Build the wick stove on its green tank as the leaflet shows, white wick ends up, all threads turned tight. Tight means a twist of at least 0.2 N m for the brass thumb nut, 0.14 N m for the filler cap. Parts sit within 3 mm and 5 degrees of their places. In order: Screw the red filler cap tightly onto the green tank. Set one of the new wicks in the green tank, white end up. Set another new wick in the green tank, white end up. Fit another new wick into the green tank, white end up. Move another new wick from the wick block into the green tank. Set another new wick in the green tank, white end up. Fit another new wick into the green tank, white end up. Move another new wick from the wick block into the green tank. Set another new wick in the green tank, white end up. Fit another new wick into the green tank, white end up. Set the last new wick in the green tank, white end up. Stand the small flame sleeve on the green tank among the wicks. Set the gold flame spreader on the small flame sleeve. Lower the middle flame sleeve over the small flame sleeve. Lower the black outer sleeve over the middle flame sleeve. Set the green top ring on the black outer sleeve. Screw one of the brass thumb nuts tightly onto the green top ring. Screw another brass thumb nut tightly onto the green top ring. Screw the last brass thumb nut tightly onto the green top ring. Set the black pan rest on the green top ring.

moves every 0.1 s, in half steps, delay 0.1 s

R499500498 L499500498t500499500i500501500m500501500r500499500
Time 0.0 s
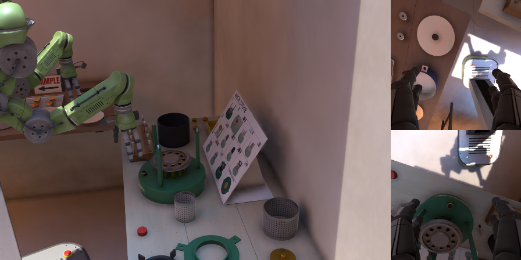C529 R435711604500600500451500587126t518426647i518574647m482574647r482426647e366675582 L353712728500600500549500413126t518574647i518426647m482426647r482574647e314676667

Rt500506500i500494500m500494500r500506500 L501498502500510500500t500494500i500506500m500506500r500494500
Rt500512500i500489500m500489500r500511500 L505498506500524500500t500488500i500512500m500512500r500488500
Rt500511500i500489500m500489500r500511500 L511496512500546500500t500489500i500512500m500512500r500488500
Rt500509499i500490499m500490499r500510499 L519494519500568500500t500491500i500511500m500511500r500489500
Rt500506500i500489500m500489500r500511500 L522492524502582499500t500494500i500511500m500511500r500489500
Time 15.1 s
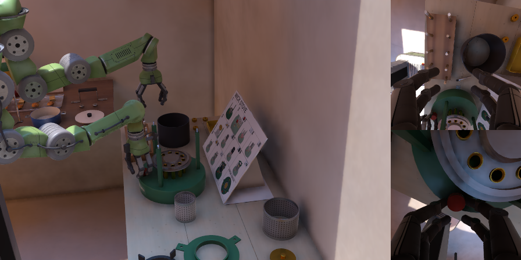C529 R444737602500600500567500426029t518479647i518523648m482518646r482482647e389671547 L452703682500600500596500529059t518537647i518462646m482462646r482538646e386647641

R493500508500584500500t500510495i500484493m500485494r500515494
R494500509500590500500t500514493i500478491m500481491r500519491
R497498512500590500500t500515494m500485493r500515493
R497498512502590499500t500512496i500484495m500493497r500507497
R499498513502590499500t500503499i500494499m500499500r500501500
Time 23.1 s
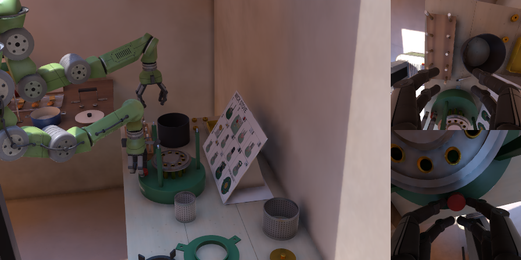C529 R443738605500600500500500400033t519476647i518526647m482510643r482490642e390674549 L451703682500600500596500529059t518537647i518462646m482462646r482538646e386648641

R503500483500410500500t500503500i500495500m500506504r500495504
R505500486500410500500t500509500i500490500r500499503
R505498486500416500500t500510500i500489500m500498501r500502501
R503498490500446500500t500501500i500499500m500498500r500502500
Rt500505498i500491497m500493498r500507498
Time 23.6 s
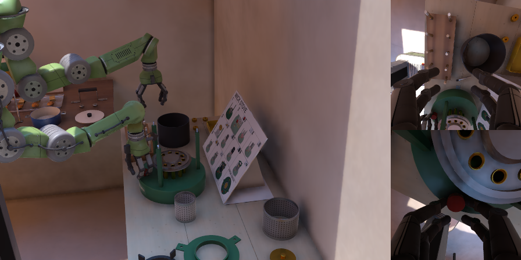C529 R444738602500600500570500428029t519478647i518523648m482518646r482482646e389672547 L452703682500600500596500529059t518537647i518462646m482462646r482538646e386648641

Rt500512495i500482493m500484494r500516494
hold
R499498498500506500500t500507498i500490497m500497499r500503499
R495498504500536500500
R492498506500568500500
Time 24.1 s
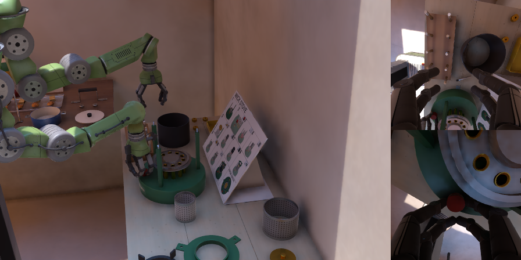C529 R444738602500600500570500428027t519478646i518522647m482507643r482493643e389672547 L452703682500600500596500529059t518537647i518462646m482462646r482538646e386648641

R491498509500586500500
R493498510500590500500t500508497i500487496m500498499r500502499
R495498511502590499500t500510496i500485495m500496498r500504498
R497498512502590499500t500508497i500488496
R499498513500590500500t500503500i500496499m500499500r500501500
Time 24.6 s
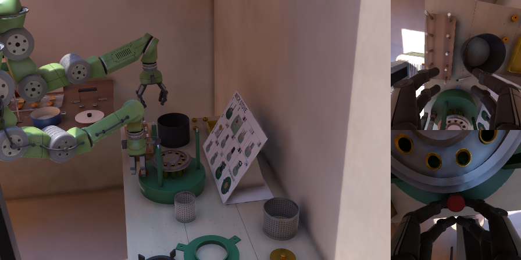C529 R443738605500600500500500400027t519478646i518522647m482507643r482493643e390674548 L452703682500600500596500529059t518537647i518462646m482462646r482538646e386648641

R500498510500578500500t500499500i500501500m500502501r500498501
R498498501500518500500t500498500i500501500m500503501r500497501
R496498491500452500500t500497500i500501500m500503501r500497501
R497498485500418500500t500497500i500502500m500504500r500496500
R498498484500410500500t500494500i500505500m500509501r500491501
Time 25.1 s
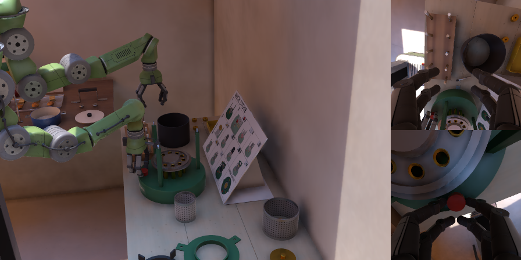C529 R443738606500600500484500401033t519476646i518525647m482510644r482490644e390675549 L452703682500600500596500529059t518537647i518462646m482462646r482538646e386648641

R500498483500410500500i500507499m500515502r500485502
R503498483500410500500t500503500i500496500m500505503r500495503
R504500485500410500500t500511500i500491500
R506500488500422500500i500488500m500497501r500503501
R499500496500482500500t500502499i500496499m500496499r500503499
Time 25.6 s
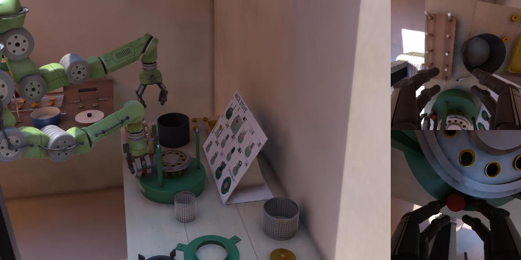C529 R444738602500600500560500420029t519478647i518524647m482519647r482481647e389673547 L452703682500600500596500529059t518537647i518462646m482462646r482538646e386648641

R495498504500548500500t500506497i500489496m500489496r500511496
R491500509502582499500t500513494i500481492m500481492r500519492
R494498512502590499500t500515494i500478491m500480491r500520491
R497498512500590500500t500516494i500477491r500514494
R497496512500590500500t500512496i500483494m500491496r500508496
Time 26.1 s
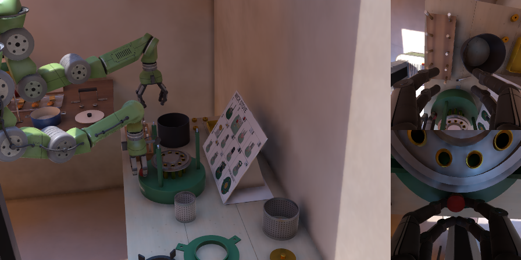C529 R443738604500600500516500401026t519479646i518522646m482506642r482494642e389674548 L452703682500600500596500529059t518537647i518462646m482462646r482538646e386648641

R499496513502590499500t500504499i500494498m500497499r500503499
R500498510502578499500t500499500i500501500m500501500r500499500
R498496501500518500500t500498500i500501500m500502500r500498500
R496498491500452500500t500498500i500501500m500502500r500498500
R497498485500418500500t500497500i500501500m500503500r500497500
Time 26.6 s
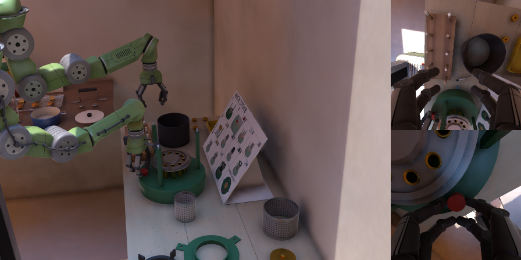C529 R443738606500600500469500405031t519477646i518525647m482508642r482492642e390675550 L452703682500600500596500529059t518537647i518462646m482462646r482538646e386648641

R498498484500410500500t500494500i500505499m500508501r500492501
R500500483500410500500i500506500m500515503r500485503
R503500483500410500500t500502501i500497500m500507504r500493504
R504498485500410500500t500510500i500489500r500498503
R503498488500422500500t500511500r500501501
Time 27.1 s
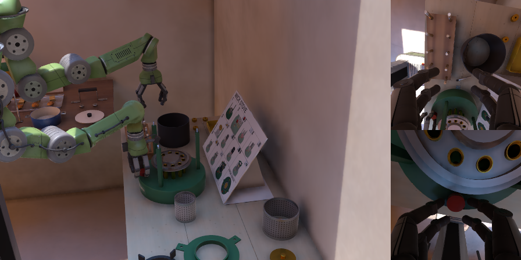C529 R443738603500600500547500412037t519474646i518527647m482519646r482481646e389674547 L452703682500600500596500529059t518537647i518462646m482462646r482538646e386648641

R499498496500482500500t500502499i500497499m500497499r500503499
R495500504500548500500t500506497i500490496m500489496r500510496
R493500510500582500500t500512495i500481492m500481492r500518493
R494498512502590499500t500515495i500478492m500480492r500519492
R495498511502590499500t500516495i500477492r500514494
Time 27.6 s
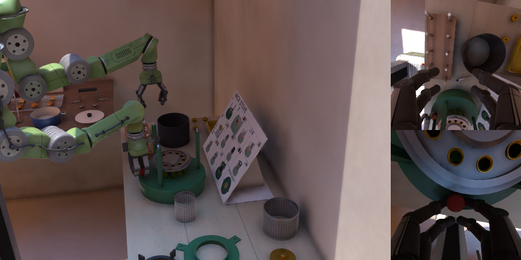C529 R443738603500600500532500405027t519479646i518522646m482506642r482493642e390674547 L452703682500600500596500529059t518537647i518462646m482462646r482538646e386648641

R497498512500590500500t500512496i500482494m500492497r500509497
R499498513500590500500t500504499i500494499m500498499r500503499
R500498510500578500500t500499500i500501500m500501500r500499500
R498498501500518500500t500498500i500501500m500502500r500498500
R496498491500452500500t500498499i500501499m500502499r500498499
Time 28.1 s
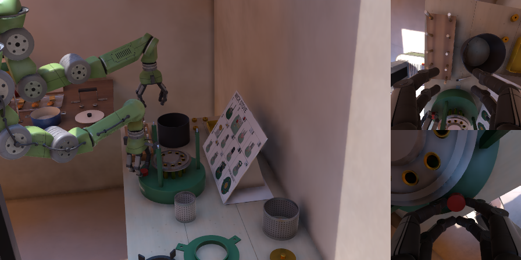C529 R443738607500600500461500408030t519478646i518524647m482507643r482493643e391675550 L452703682500600500596500529059t518537647i518462646m482462646r482538646e386648641

R497498485500418500500t500497500i500501500m500502500r500497500
R498498484502410499500t500494500i500505499m500508501r500491501
R501498484502410499500i500506500m500516503r500485503
R503500483500410500500t500502500i500497500m500507504r500494504
R504500485498410501500t500510500i500489500m500503503
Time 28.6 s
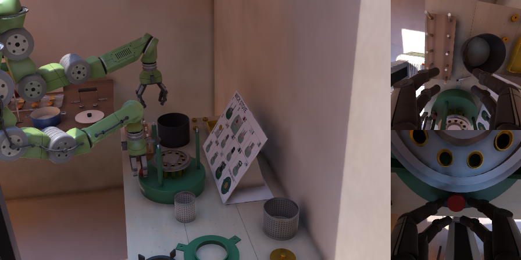C529 R443738603500600500532500405041t519472646i518529646m482517644r482482644e389675548 L451703682500600500596500529059t518537647i518462646m482462646r482538646e386648641

R505498486500416500500t500510501m500499502r500501502
R503498490500448500500t500501500i500498500m500498500r500502500
R501498494500480500500t500505497i500491496m500490496r500510496
Rt500512495i500482493m500482493r500518493
Rt500515494i500478491m500480491r500520491
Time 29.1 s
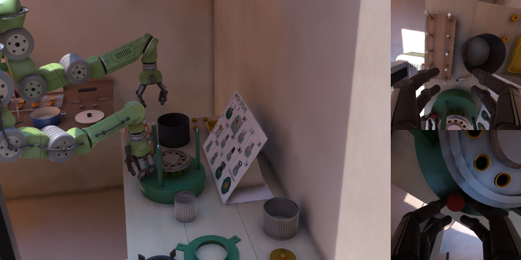C529 R444738601500600500572500431028t519478646i518522646m482513644r482487645e390673547 L452703682500600500596500529059t518537647i518462646m482462646r482538646e386648641

Ri500480492m500487494r500513494
Rt499517494i500478492m500488495r500512495
R497496500
Rr500511495
hold
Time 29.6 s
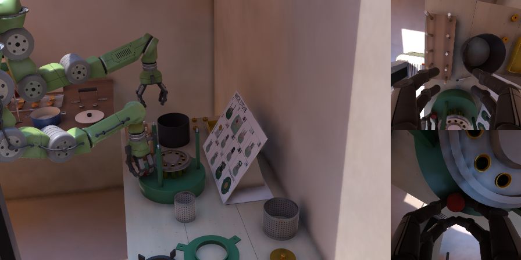C529 R444738602500600500572500431027t518479646i518522646m482505642r482494642e390673547 L452703682500600500596500529059t518537647i518462646m482462646r482538646e386648641

hold
R494496502502536499500
R490496507502572499500
R491496509500588500500
R493496510500588500500
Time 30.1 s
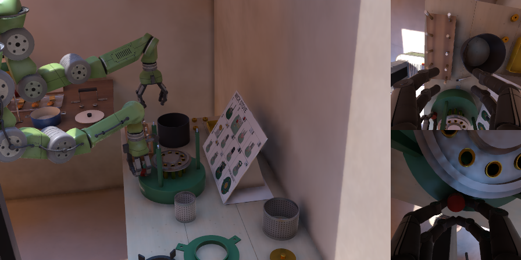C529 R443738603500600500546500411026t518480646i518522646m482505642r482494642e389674547 L452703682500600500596500529059t518537647i518462646m482462646r482538646e386648641

R495496511502590499500
R497496512502590499500t500512496i500482494m500491496r500509496
R498496511502590499500t500504499i500494499m500497499r500503499
R500496510500578500500t500499500i500501500m500501500r500499500
R498496501500518500500t500499500m500501500r500499500
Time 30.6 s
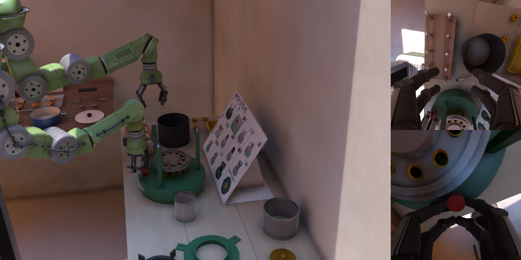C529 R443738606500600500469500405028t518479646i518523647m482506643r482494643e390676549 L452703682500600500596500529059t518537647i518462646m482462646r482538646e386648641

R494498492500452500500t500498500i500501500m500502500r500498500
R494498485500418500500t500498500i500501500m500502500r500498500
R497498482500410500500t500494500i500504500m500508501r500492501
R503498483500410500500i500507499m500516502r500484502
R503500483500410500500t501503500i500497499m500507503r500493503
